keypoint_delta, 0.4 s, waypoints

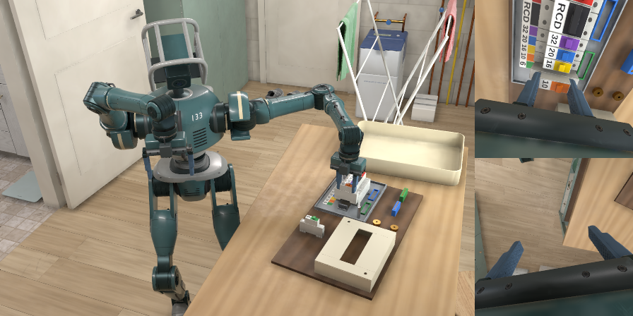R -238 826 1248, 0 100 0, 100 0 6, 110. L 322 1072 1477, 0 100 0, 85 0 -52, 44. Base. Camera 1173, -3 53 85, 100 5 0

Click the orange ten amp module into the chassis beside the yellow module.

R500500500 L502524501491501510509500499 B500500500
